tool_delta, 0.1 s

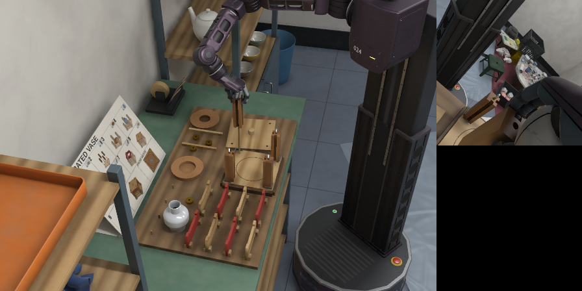R 18 1182 1548, 5 100 -5, 96 -6 -27, 24, tips 12 23 104, 19 60 105, 5 60 105, -8 36 47, -18 35 43. Base. Camera 1468, -3 67 74, 100 4 0

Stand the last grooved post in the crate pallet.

R501498509499499500485t502523492i499488497m500489496r500500500l501499501 B500500500
